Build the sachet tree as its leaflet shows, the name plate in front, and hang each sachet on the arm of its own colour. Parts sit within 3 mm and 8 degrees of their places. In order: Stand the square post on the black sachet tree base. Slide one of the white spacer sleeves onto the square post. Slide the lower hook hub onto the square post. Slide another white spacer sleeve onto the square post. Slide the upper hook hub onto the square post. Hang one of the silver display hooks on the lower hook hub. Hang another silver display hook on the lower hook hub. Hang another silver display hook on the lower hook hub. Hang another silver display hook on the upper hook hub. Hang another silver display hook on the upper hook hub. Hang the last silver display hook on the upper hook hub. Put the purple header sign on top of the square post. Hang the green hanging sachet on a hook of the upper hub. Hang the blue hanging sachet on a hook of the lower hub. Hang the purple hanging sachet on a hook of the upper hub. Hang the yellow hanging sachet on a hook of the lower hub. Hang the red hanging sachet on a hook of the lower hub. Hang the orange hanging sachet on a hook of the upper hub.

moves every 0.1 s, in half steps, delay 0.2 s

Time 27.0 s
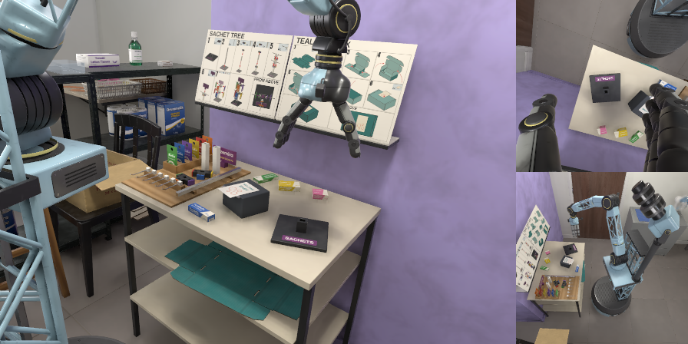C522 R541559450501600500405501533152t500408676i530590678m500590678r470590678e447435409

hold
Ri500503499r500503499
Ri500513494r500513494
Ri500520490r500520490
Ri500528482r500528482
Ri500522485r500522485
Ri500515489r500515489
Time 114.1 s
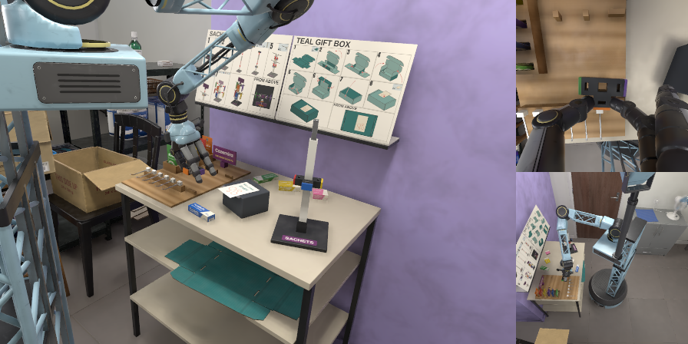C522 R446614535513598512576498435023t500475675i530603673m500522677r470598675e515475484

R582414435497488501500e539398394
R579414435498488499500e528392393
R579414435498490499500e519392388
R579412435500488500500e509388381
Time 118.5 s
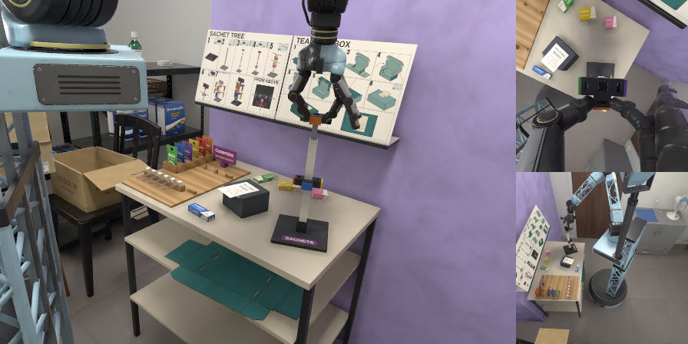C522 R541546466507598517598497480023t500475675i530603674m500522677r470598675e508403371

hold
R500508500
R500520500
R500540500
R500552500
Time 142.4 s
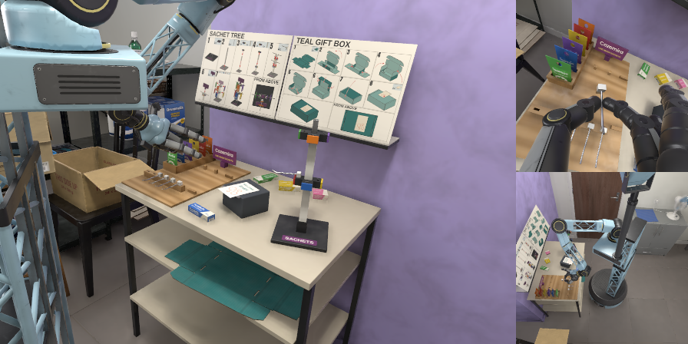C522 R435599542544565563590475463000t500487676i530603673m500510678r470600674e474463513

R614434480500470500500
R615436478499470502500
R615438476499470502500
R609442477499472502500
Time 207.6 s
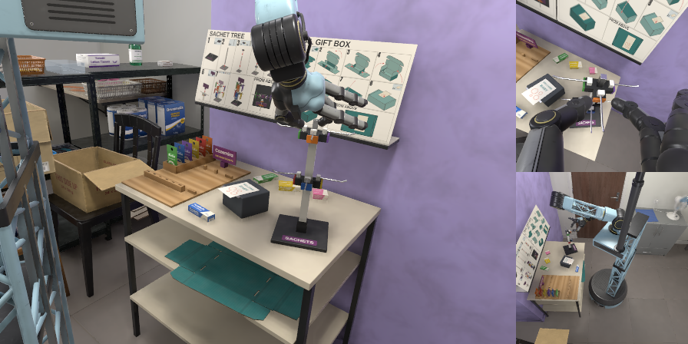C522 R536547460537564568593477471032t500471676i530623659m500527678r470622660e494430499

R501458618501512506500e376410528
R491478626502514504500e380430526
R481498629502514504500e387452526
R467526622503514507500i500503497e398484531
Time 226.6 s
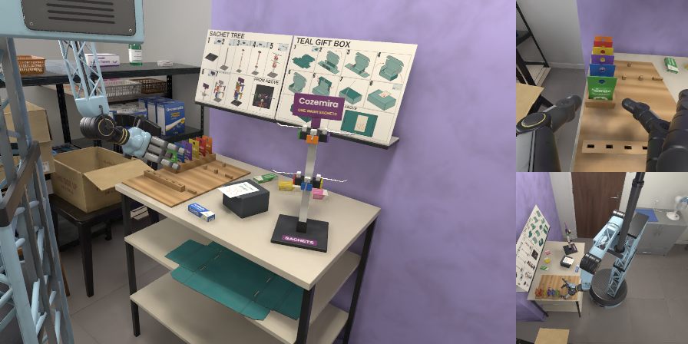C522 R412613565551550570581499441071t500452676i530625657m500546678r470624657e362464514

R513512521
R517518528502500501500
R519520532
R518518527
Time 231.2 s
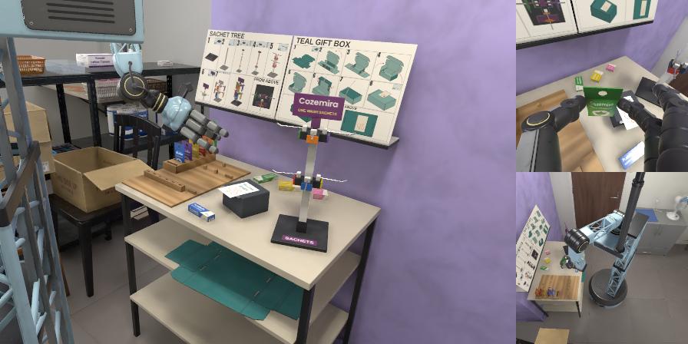C522 R469577523583550525529500404052t500461676i530595676m500537678r470594676e389431520

R588468407498538499500e569474505
R588468407498536499500
R588468407500536500500
R584468410500532500500
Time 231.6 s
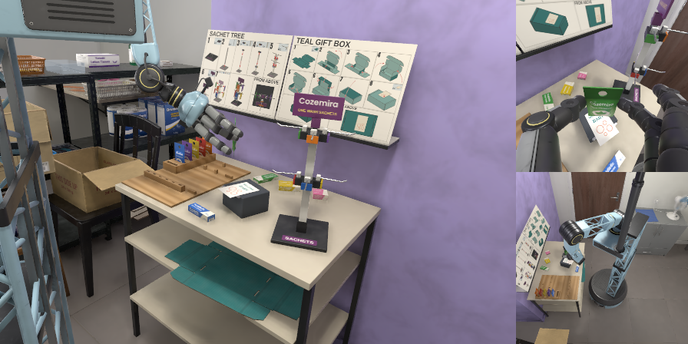C522 R487571504587550503504500400052t500461676i530595676m500537678r470594676e401425521

R582470413498528499500e576476498
R565474431498522499500e555484496
R542482456500514500500
R520490477500506500500
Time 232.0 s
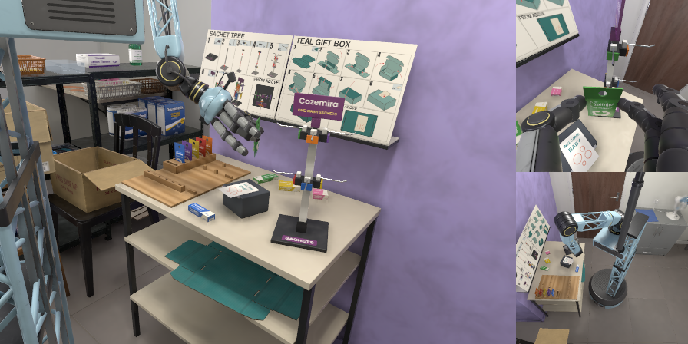C522 R504565486585550485483499401052t500461676i530595676m500537678r470594676e418421521

R507496490
R502498497498502499500
hold
hold
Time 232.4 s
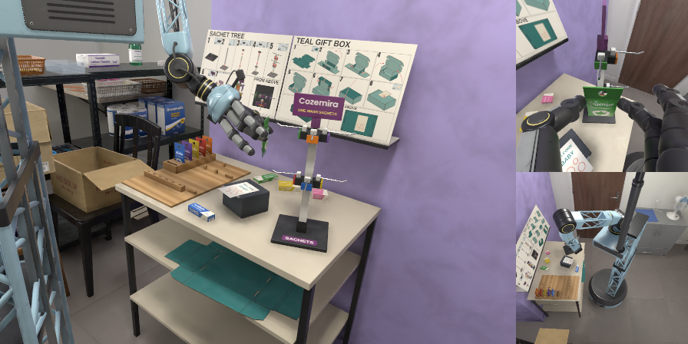C522 R508563481585550481479499402052t500461676i530595676m500537678r470594676e423419521

R500500500
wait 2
R500500500
hold
R499502502
hold
R500500500
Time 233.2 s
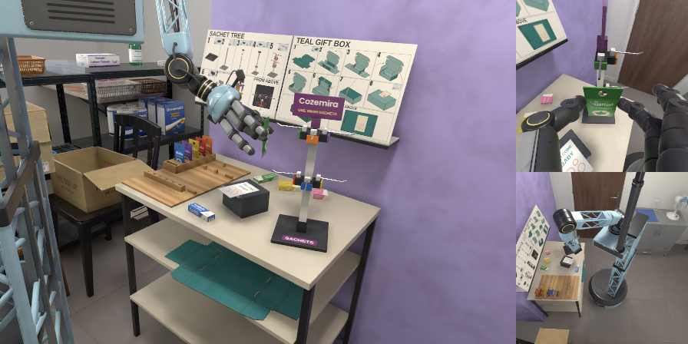C522 R508563481585549480478499402052t500461676i530595676m500537678r470594676e423419521

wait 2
R503500499
R507498500502500501500
R517496499
R526494501
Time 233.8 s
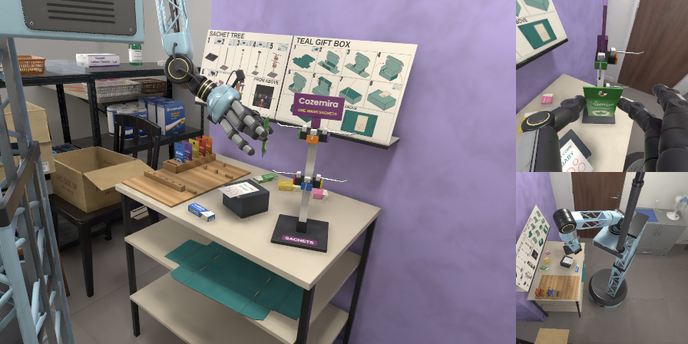C522 R508563481585549480478499402052t500461676i530595676m500537678r470594676e423419521

R530496498502500501500
R530498498
R528502494
R528506494
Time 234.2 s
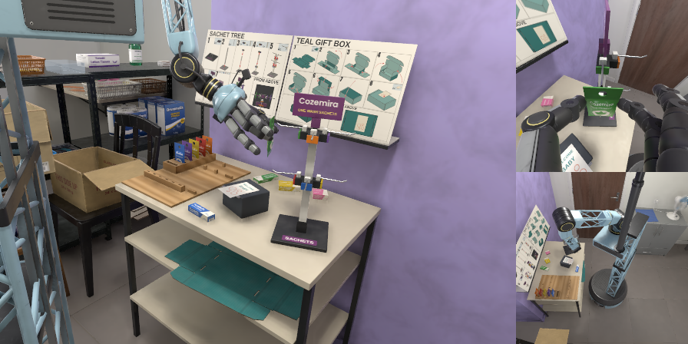C522 R512562481584550481478500402052t500461676i530595676m500537678r470594676e426418520

R532506492
R536506493
R533504493e519516501
R526506493
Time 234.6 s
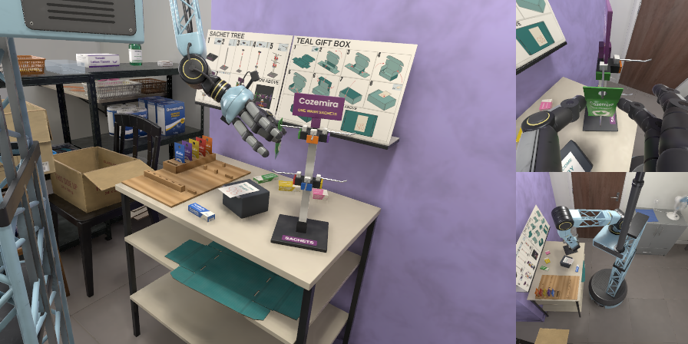C522 R518563480584550481478500402052t500461676i530595676m500537678r470594676e431419520

R515504496
R509502497
hold
hold
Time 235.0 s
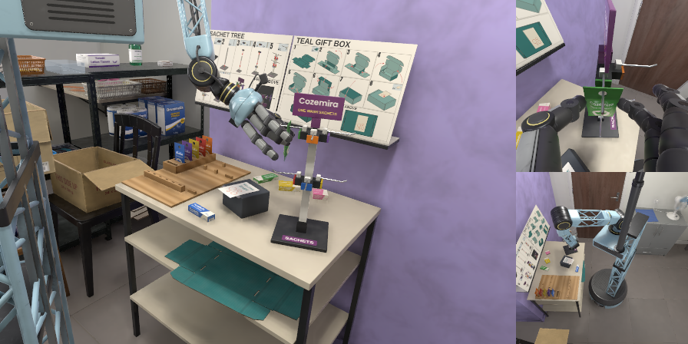C522 R524564479584550481478500402052t500461676i530595676m500537678r470594676e435422521

hold
Rt500503500m500496500
R500500500501500498500t500501500m500499500
Rt500499500m500501500
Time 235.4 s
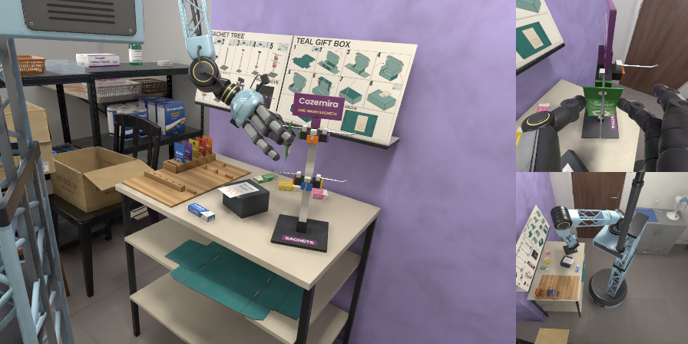C522 R524564479584550481478500402052t500461676i530595676m500537678r470594676e435422521

Rt500499500
Rt500498500m500501500
Ri500502499m500501500r500502499
R498498499t500494500i500504498m500505500r500504498
R496498499t500491500i500516492m500508500r500515492
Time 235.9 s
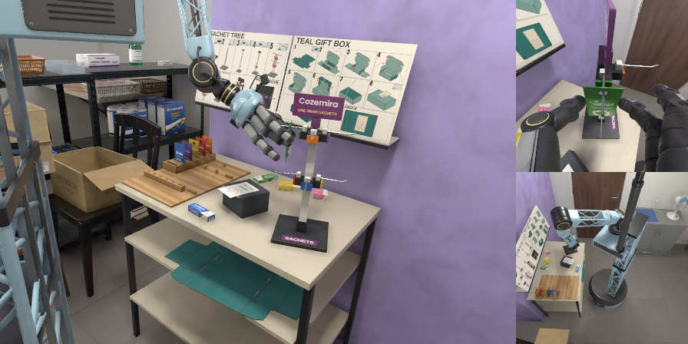C522 R524564479585550481478501402056t500459676i530595676m500539678r470594676e435422521

R490496501t500493500i500520489m500506500r500517491
R483496503t500497500i500516490r500521487
R471494507i500514490r500517488
R462494511i500511492r500512491
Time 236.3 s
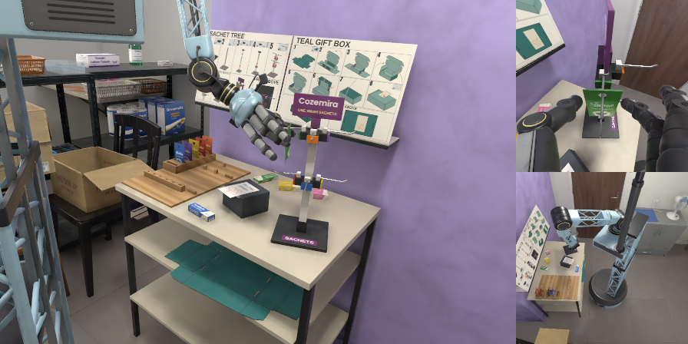C522 R523564479585550481478501402069t500452676i530608669m500545678r470606670e434422521

R453500524500496500500
R446512538500492500500i500504497r500503497e451506506
R436526553500486500500e440516511
R425534565500484500500r500501499e433524511
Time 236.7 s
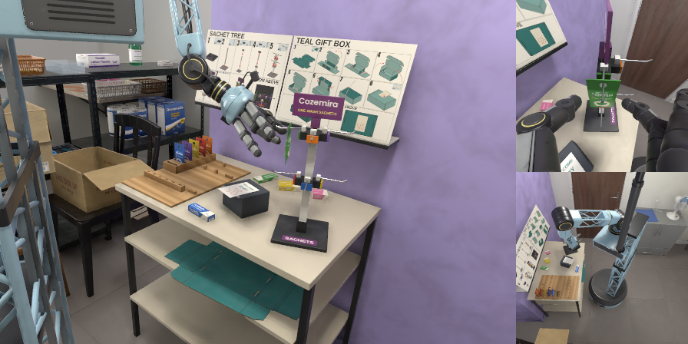C522 R516563482585550482479501402070t500452676i530624658m500546678r470623658e429420521

R418538573500482500500e430528508
R416540576498480499500e428528507
R415542578500478500500e427532504
R413542579500476500500
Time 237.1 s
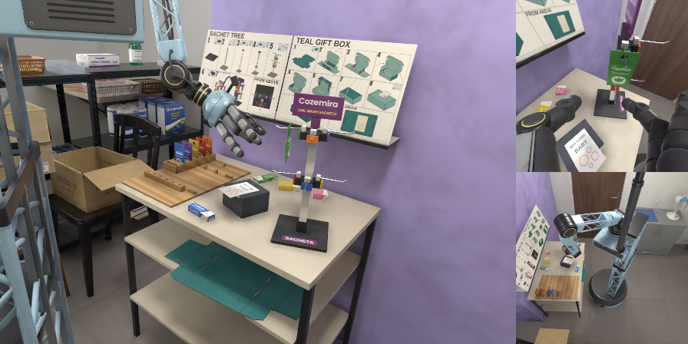C522 R502569494586550491489501401070t500452676i530624657m500546678r470625657e416424522

R413542579500476500500
R413542579500474500500
R415542578500474500500e435534497
R415544578502472501500e436536496
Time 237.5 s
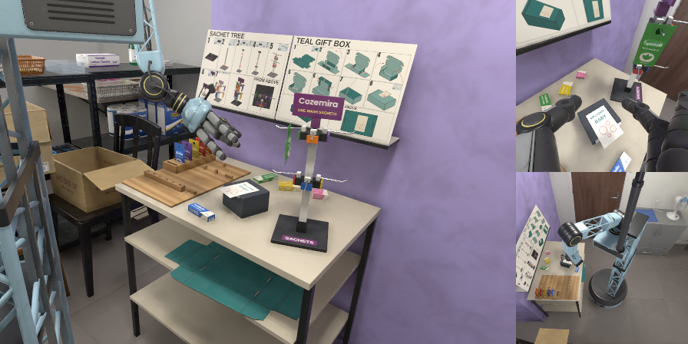C522 R484578511587550504504500400070t500452676i530625657m500546678r470625657e402431523

R413542579502472501500e435534493
R416544579500472500500e442538493
R416544579500470500500e443540491
R417544577500468500500e451544491
